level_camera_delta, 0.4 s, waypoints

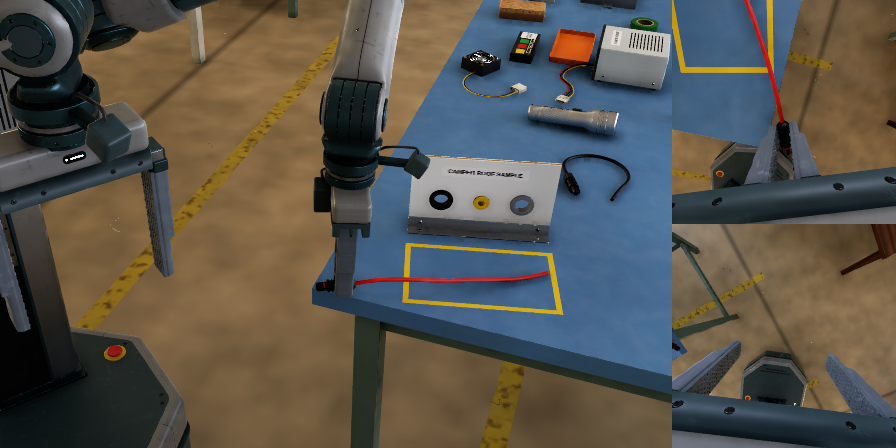R -219 496 583, 0 100 0, -83 0 -56, 128. L 19 727 869, -3 100 -4, 5 -3 -100, 17. Camera 770, 1 59 81, 100 -1 0

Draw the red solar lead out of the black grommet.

R500500500500500500500 L552515568504527494483
